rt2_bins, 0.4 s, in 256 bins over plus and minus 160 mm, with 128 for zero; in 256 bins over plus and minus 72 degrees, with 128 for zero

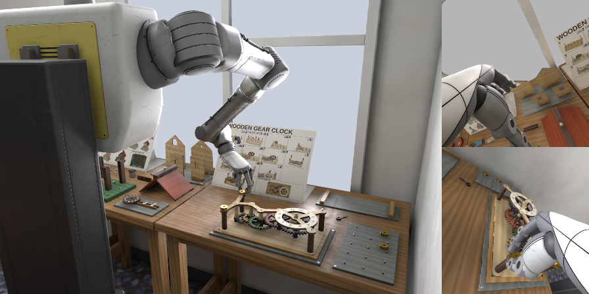R 544 -212 93, -3 -6 -100, -57 -82 6, 12, tips 16 36 133, 25 60 133, 13 68 136, -11 47 60. L 650 203 369, 0 0 -100, -100 0 0, 104, tips 9 10 133, 25 -112 135, 6 -113 135, -11 -113 131. Base. Camera -565 -525 607, 90 32 -29, 33 -94 -2

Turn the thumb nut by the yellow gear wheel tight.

0 128 128 128 128 128 119 255 129 128 128 127 126 127 128 130 130 128 128 128 128 127 128 128 128 128 0 128 128 128 128 128 128 128 128 128 128 128 128 128 128 128
